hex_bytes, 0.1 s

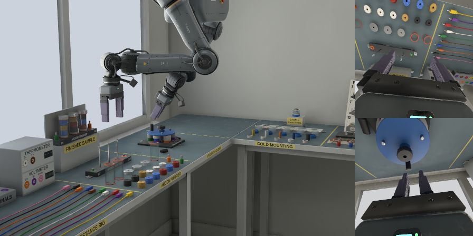R -111 522 2728, -49 85 18, -35 -1 -94, 27. L -251 416 2158, 0 100 0, -42 0 -91, 94. Base. Camera 662, 0 19 98, 100 1 0

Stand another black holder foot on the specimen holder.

87984E8068B08C1968B73800800800800800800000800800800
